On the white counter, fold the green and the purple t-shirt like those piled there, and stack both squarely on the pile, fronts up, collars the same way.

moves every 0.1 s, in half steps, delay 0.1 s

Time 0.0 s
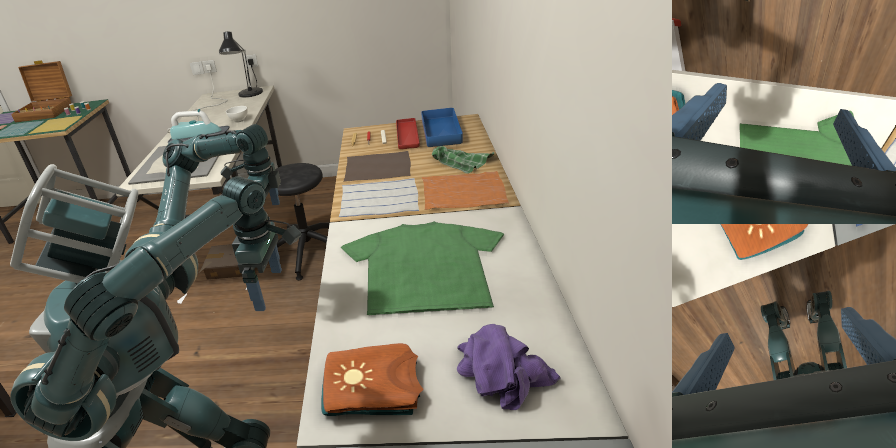C530 R441662463499600499484499401110e388620411 L428669556500600500516500599110e367635594

hold
B500501500
B502503500
B503507501
B505511502
B506514502
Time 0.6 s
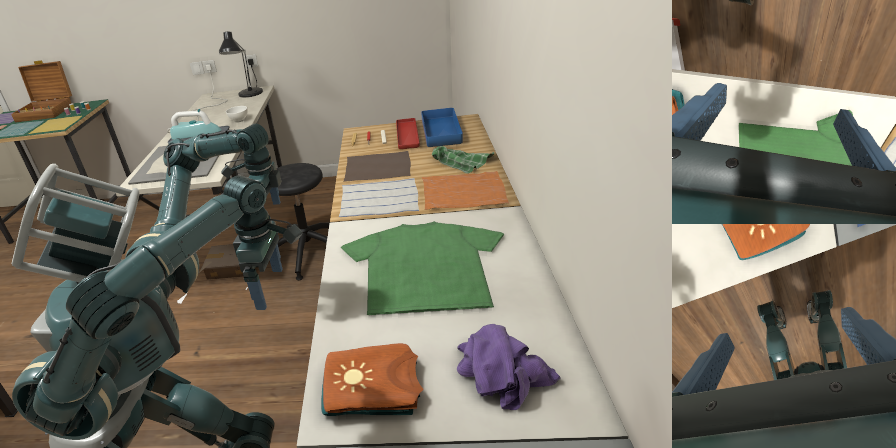C530 R442662465499600500484499401110e390620413 L429669557500600501516499599110e368635596

B508517502
B509520502
B511523503
B512526504
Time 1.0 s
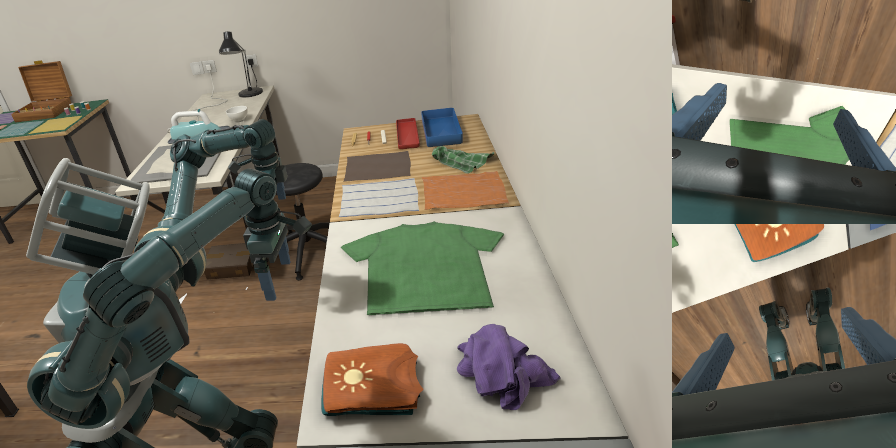C530 R446662472499600500485499401110e395620421 L433669565500600501516499599110e372635604

B513529504
B514531504
B515533504
B515535504
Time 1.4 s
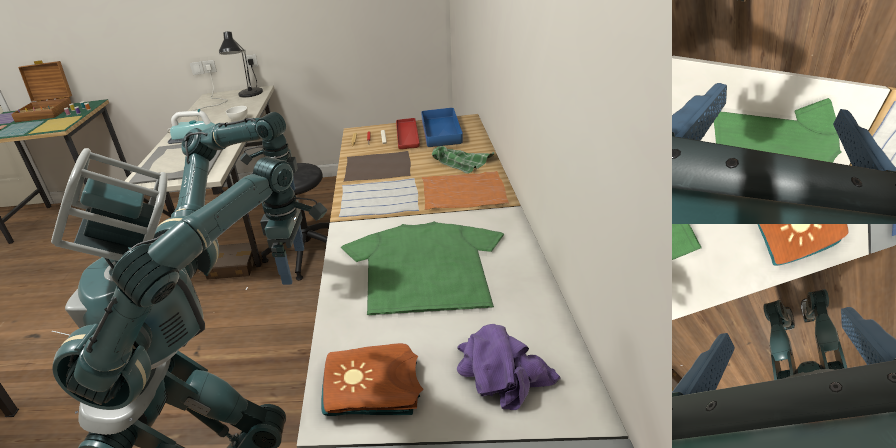C530 R454662485499600500486499401110e404620434 L439669578500600501514499599110e379635616

B516536504
B517537505
B518539505
B518540505
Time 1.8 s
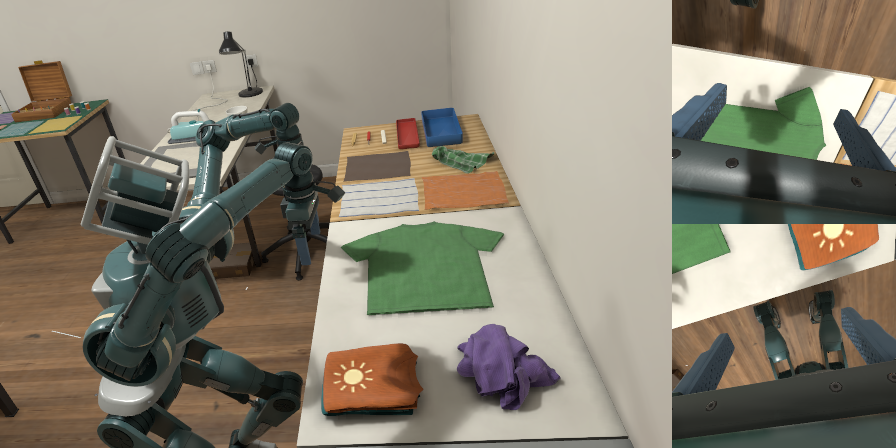C530 R463662501499600500487499401110e414620449 L448669593500600501513499599110e386635631

B518540505
B518540506
B518540505
B518540505
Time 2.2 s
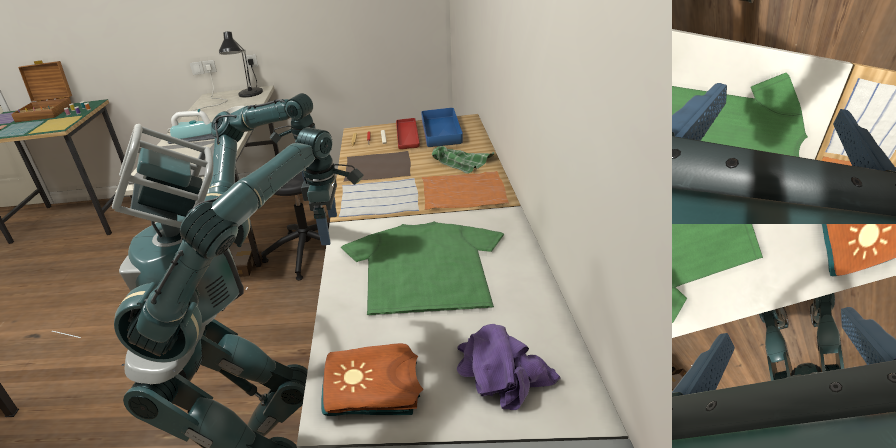C530 R473662519499600499489499401110e425620466 L456669611500600501511500599110e394635648

B518539505
B517537505
B516537505
B515535504
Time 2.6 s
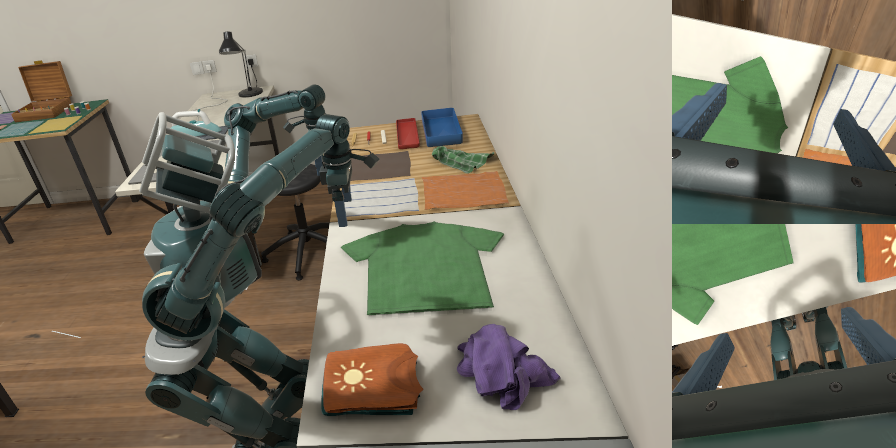C530 R483662536499600499490499400110e435620483 L464669628500600501510500599110e401635664

B514532504
B514530504
B513528504
B511525503
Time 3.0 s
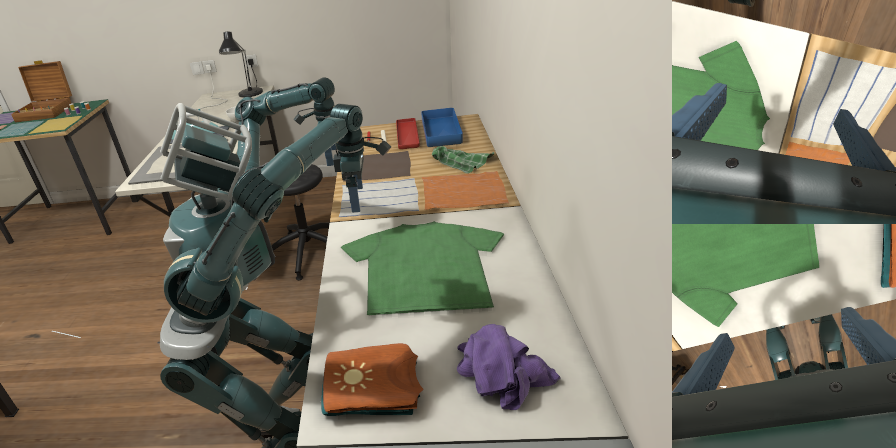C530 R490662550499600499492499400110e443620496 L470669642500600500509500600110e407635676

B510522503
B509519503
B507516502
B506513501
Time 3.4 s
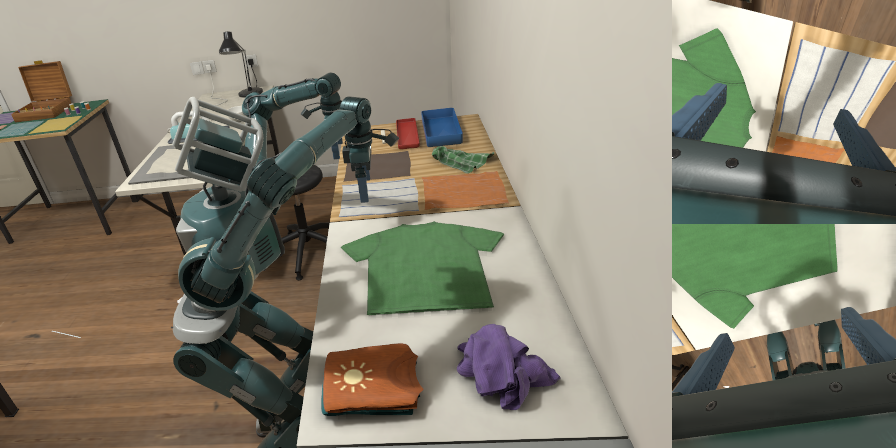C530 R495662560499600499492499400110e448620504 L475669651500600500508500600110e411635685

B504510501
B503506501
hold
hold
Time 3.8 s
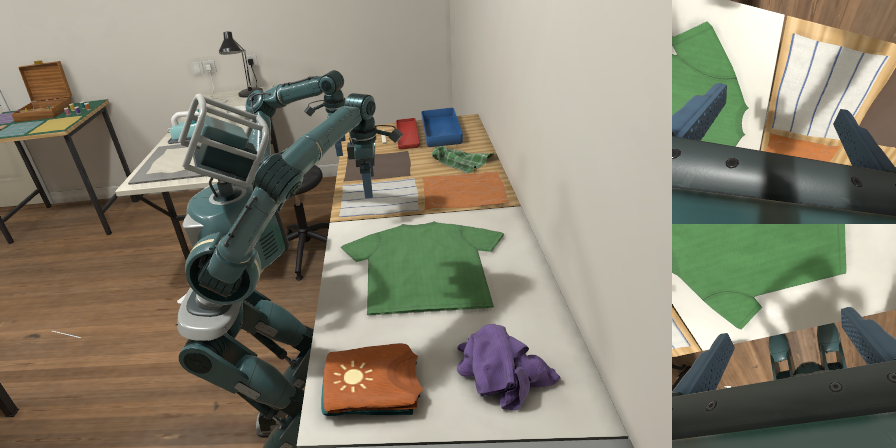C530 R497662564499600499493499400110e449620507 L476669655500600500508500600110e412635687

hold
hold
hold
hold
L499502502
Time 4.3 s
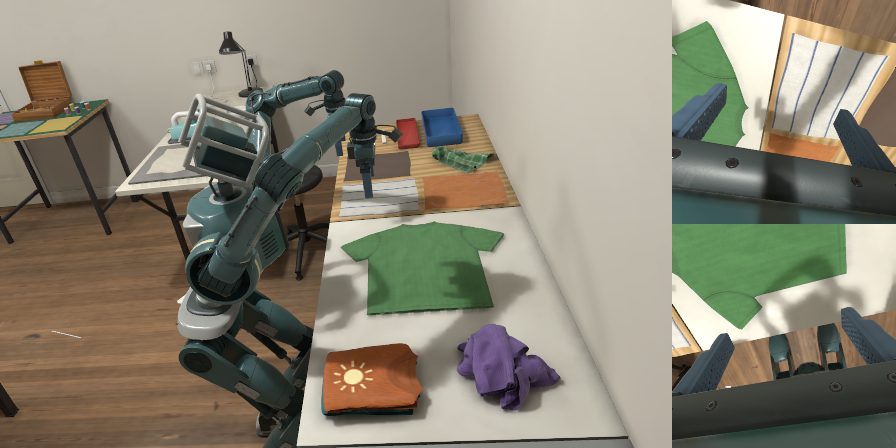C530 R497662563499600499493499400110e449620507 L476669655500600501508500600110e412635687

L498504506498500499500
L496508509496500499500e490512509
L495512513494500498500e487516512
L494516515492500499500e483522515
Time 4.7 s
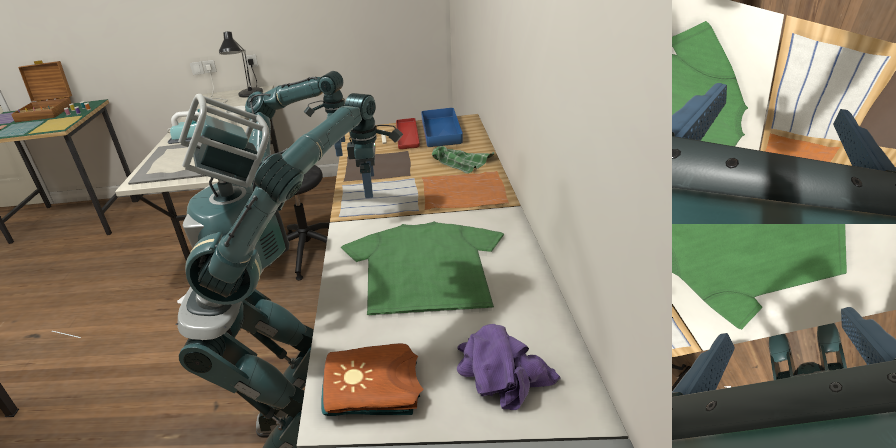C530 R497662563499600499493499400110e449620507 L475671657501600498508502600110e410638689

L495522517490500498500e483528517
L494526519488502497500e482534519
L493530517486504497500e482540523
L495536513486504497500e484546524
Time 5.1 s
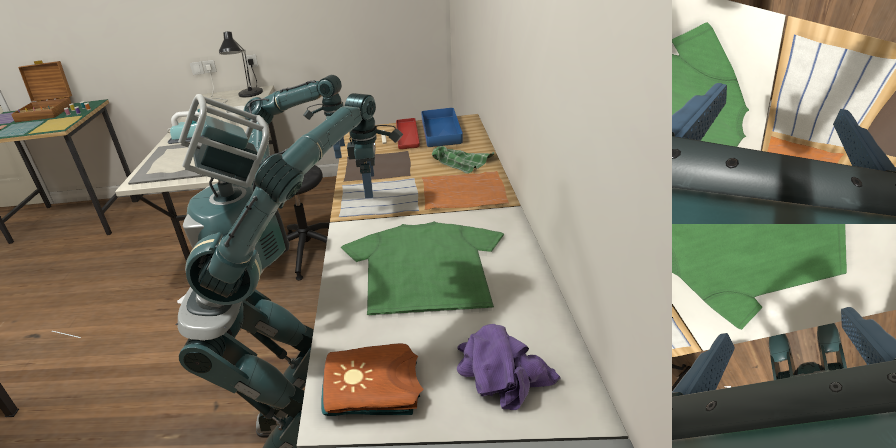C530 R497662563499600499493499400110e449620507 L474676660502599489509511599110e407645693

L497542507484506496500e489552523
L499544502484510496500e493556523
L500548494483514495500
L505550483483518495500e505560519
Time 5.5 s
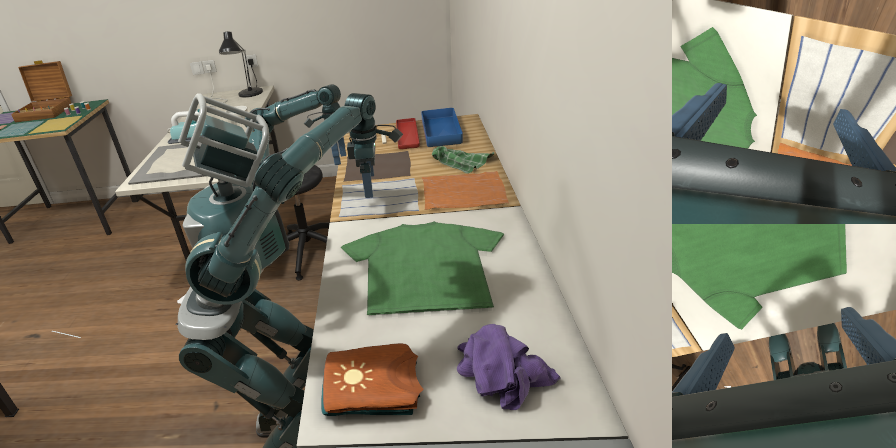C530 R497662563499600499493499400110e449620507 L474686661504597477517522596110e405657698

L509550471483520495500e517564517
L511550461483524495500e526566515
L513546451483528493500e534564511
L515542441486532492500e540554507
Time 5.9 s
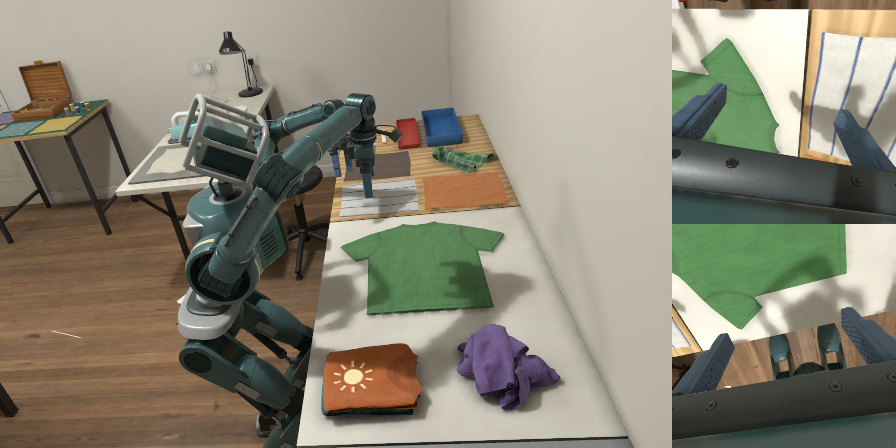C530 R497662563499600499493499400110e449620507 L476696653503593464534533588110e410671701

L514538432488536491500e548546504
L513534425491538490500
L510528422494540489500e562540495
Re501496498 L507524419496542490500e565522489
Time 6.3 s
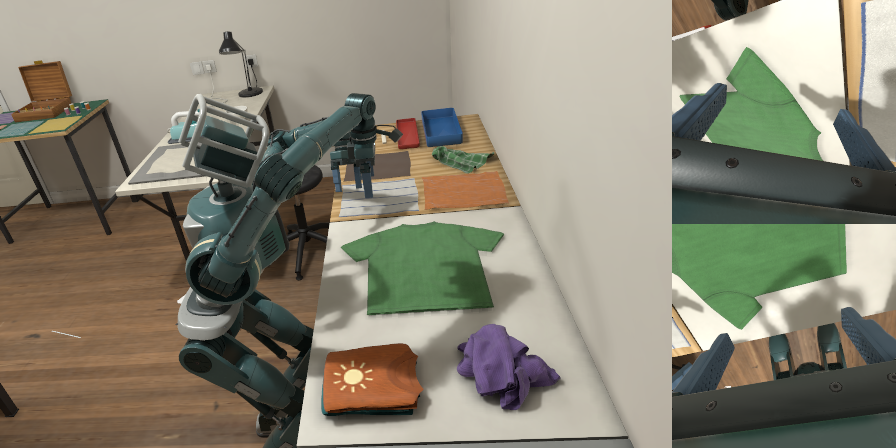C530 R497662563499600499493499400110e449620507 L479704637498590457559535572110e422680701

Re501502498 L502520419498542488500e566506485
Re500506500 L498516413501548486500e572498481
Re499502502 L493516415506550485500e576488476
L489514431510544487500e564480474
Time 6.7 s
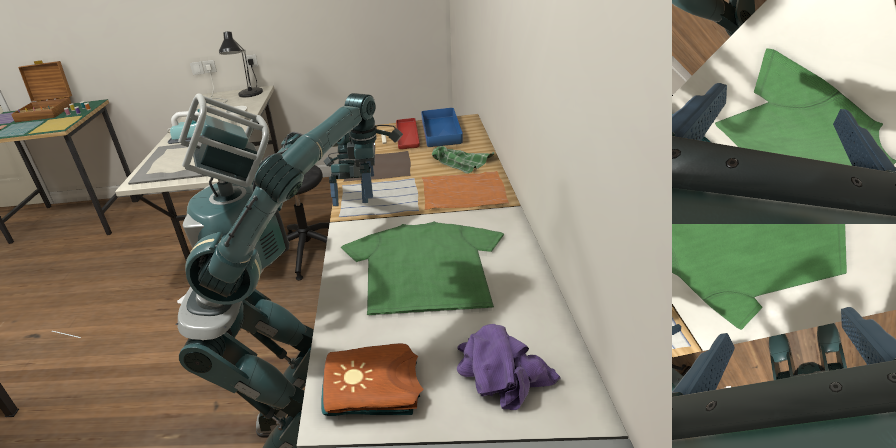C530 R497662563499600499493499400110e449620507 L479707621493591460582528549110e436680697

L486514443511540487500e558472474
L487514452514538486500e552464473
L486514460516536487500e545456473
L486512471515534489500e537452472
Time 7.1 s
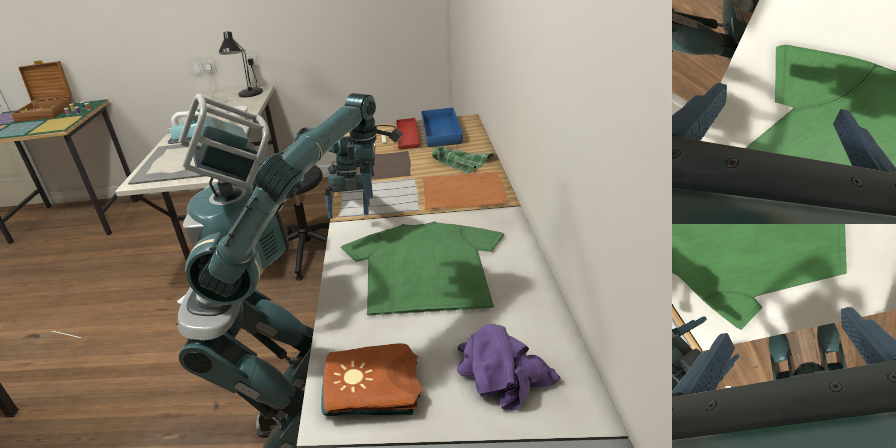C530 R497662563499600499493499400110e449620507 L476710610492596472595516526110e448673691

L487512480517530490500e532456474
L488512487517526490500e526456474
L490512492517522490500e519454475
L493510497516520491500e513456477
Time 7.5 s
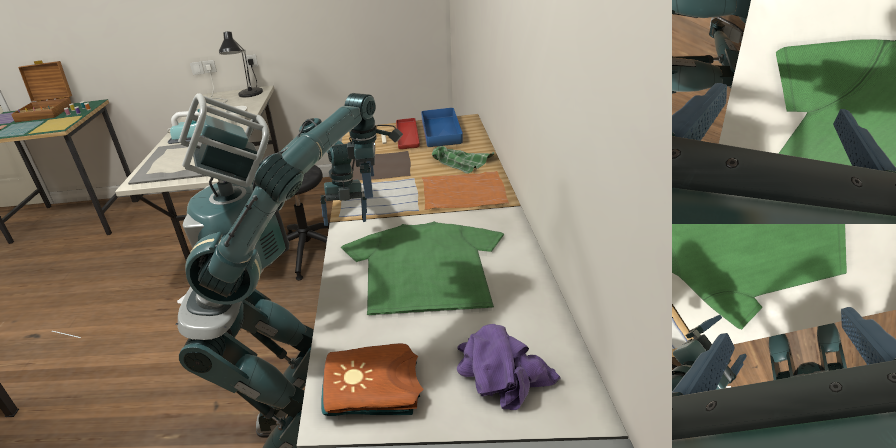C530 R497662563499600499493499400110e449620507 L473713607495599486600506507110e453663686

L493510501516518493500e510462480
L496508505513514494500e507466483
L498506506510510496500e503472486
L499504504508508497500
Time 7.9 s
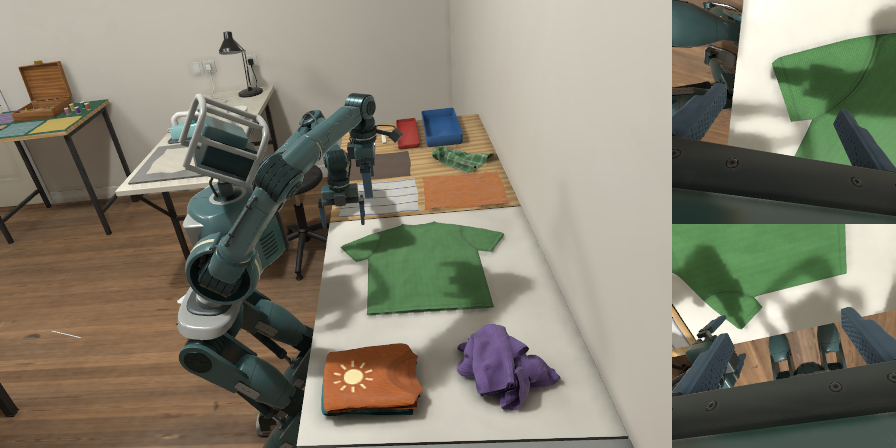C530 R497662563499600499493499400110e449620507 L472715607499600497600501497110e455656682

L499504504508506497500e502482490
hold
hold
hold
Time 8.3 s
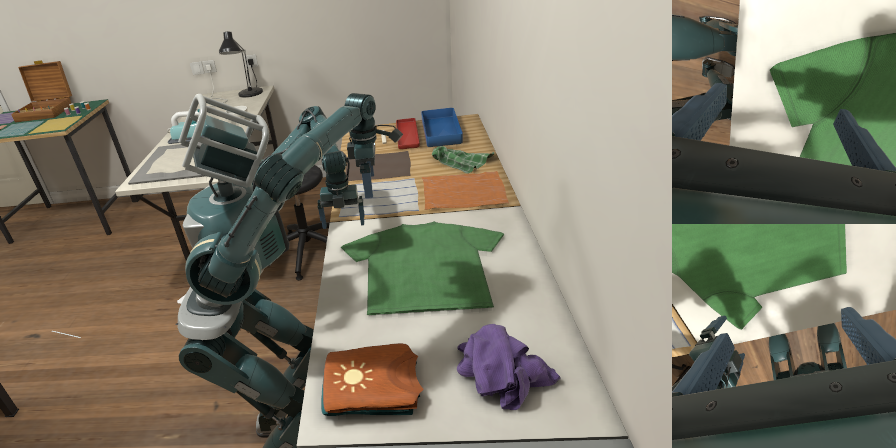C530 R497662563499600499493499400110e449620507 L472715608500600500600500494110e455653681

R500510496500506500495 L500502500500500500495
R497520490500512500491 L500504500500500500491
R498526484500518500500 L500506500
R497530481500520500495 L500508500500500500495
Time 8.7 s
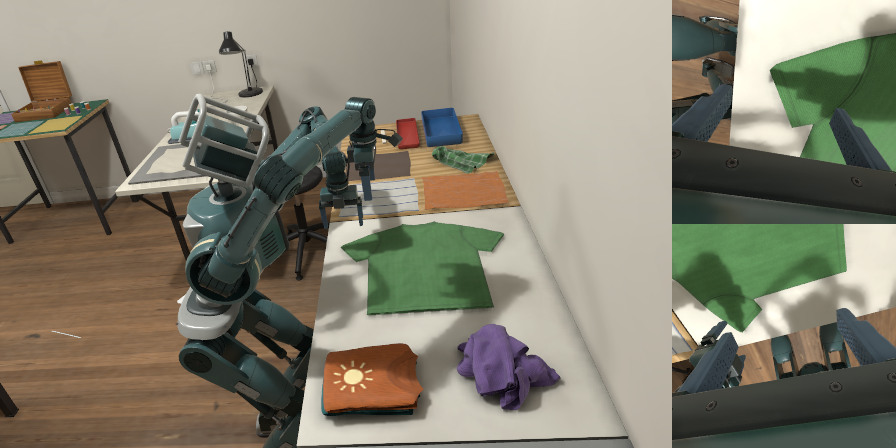C530 R496665562499600499485499401101e449620504 L472716608500600500600500494101e455654681

R497536481500522500500 L500510500
R497540480500524500495 L500510500500500500495
R496544477500528500500e490496477 L500510500
R495546474500530500495e489494478 L500512500500500500496
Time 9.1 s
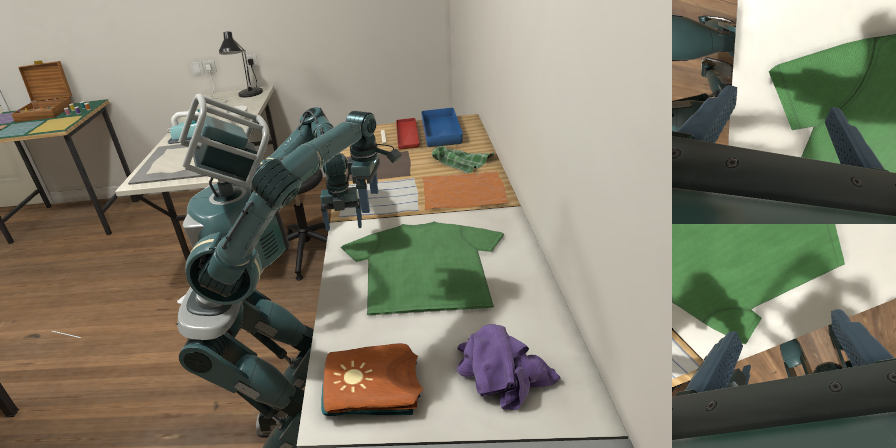C530 R496674557499600499468499405092e448620499 L472718608500600500600500494091e456655681

R495548474500532500500e489496478 L498512499
R495552474500534500495 L500512500500502500495
R494554472500534500500 L500514500
R495556470500534500496 L500514500500500500495
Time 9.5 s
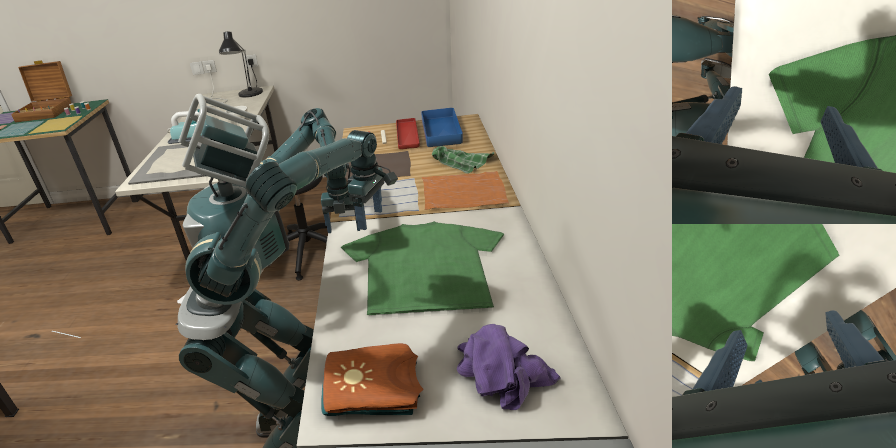C530 R494685551499600499446499416082e446620495 L472721608500600500600500493082e457656681

R495556468500536500500e503510471 L500514500
R495558470500536500495e506514470 L500514500500500500496
R495558470501536498500e507514471 L500514500
R495558470501536498495e510520470 L500514500500500500495
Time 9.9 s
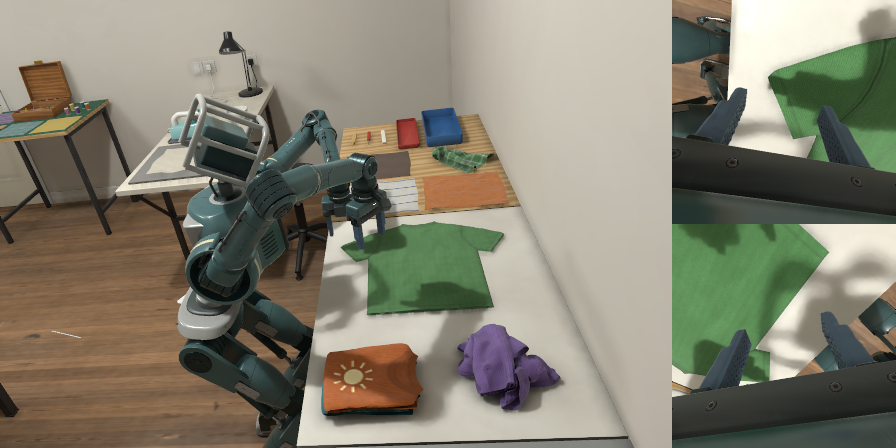C530 R493697545500600500425499433073e447622489 L472724608500600500600500494073e457657681

R495558470500538500500e513522468 L500514500
R495558470502538501496e516530465 L500514500500500500495
R495554470500536500500e517534462 L500514500
R495556470500534500495e515532467 L500514500500500500496
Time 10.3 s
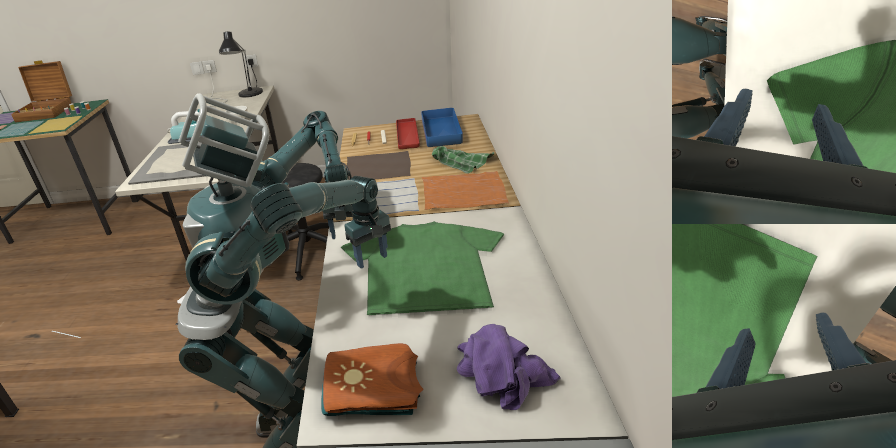C530 R492709538500600500410500456064e450628481 L472727608500600500600500494063e458658680

R496552473500532500500e512528475 L500512500
R495550474500532500496e510528474 L499512502500500500495
R497548475500532500500e511532472 L500512500
R495546474500530500495e511534472 L500512500500500500495
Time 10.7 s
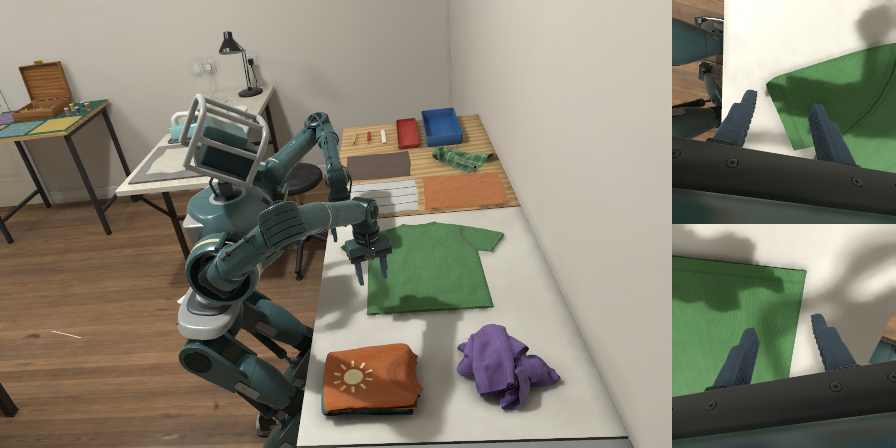C530 R491720533500600500402500479055e453634476 L472730608500600500600500494054e459659680

R496542477500526500500e509534471 L500510500
R497538481500524500495e509534473 L500508500500500500496
R498534484500522500500e509536473 L500508500
R498530484500518500496e506534474 L500508500500500500495
